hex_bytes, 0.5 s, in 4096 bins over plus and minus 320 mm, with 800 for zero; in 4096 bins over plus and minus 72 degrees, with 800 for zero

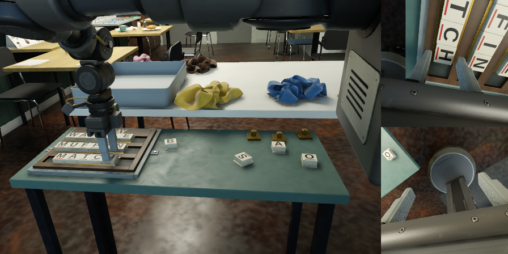R 492 107 511, 0 100 0, 87 0 -49, 110. L -237 387 696, 0 100 0, 14 0 99, 44. Base. Camera 437, -2 42 91, 100 5 0

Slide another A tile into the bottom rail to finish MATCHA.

80080080080080080000059A8A97DB8008008009A3800800800
